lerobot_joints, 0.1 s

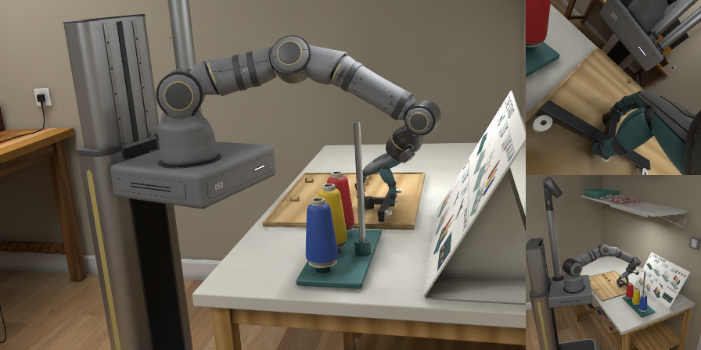R joints -35 72 -28 55 -146 -96 5, 453 172 792, 0 0 -100, -100 -4 0, 56, tips 13 6 105, 18 76 105, 3 74 105. Torso joints 539. Base. Camera 1057 -1073 1246, -57 78 -26, 82 57 -9
{"j1.pos": -34.5, "j2.pos": 71.7, "j3.pos": -27.9, "j4.pos": 55.3, "j5.pos": -145.5, "j6.pos": -95.9, "j7.pos": 4.7, "grip.pos": 70, "thumb_x.pos": 13.1, "thumb_y.pos": 5.7, "thumb_z.pos": 104.6, "index_x.pos": 18.3, "index_y.pos": 75.5, "index_z.pos": 105.4, "middle_x.pos": 3.2, "middle_y.pos": 73.8, "middle_z.pos": 105.4, "t1.pos": 538.9, "forward.pos": 0.0, "left.pos": 0.0, "turn_left.pos": 0.0}

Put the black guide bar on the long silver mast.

{"j1.pos": -34.2, "j2.pos": 67.8, "j3.pos": -29.1, "j4.pos": 56.2, "j5.pos": -146.4, "j6.pos": -99.2, "j7.pos": 4.7, "grip.pos": 51, "thumb_x.pos": 13.7, "thumb_y.pos": 22.6, "thumb_z.pos": 103.6, "index_x.pos": 17.2, "index_y.pos": 63.9, "index_z.pos": 105.3, "middle_x.pos": 4.1, "middle_y.pos": 66.4, "middle_z.pos": 105.0, "t1.pos": 539.0, "forward.pos": 0.0, "left.pos": 0.0, "turn_left.pos": 0.0}
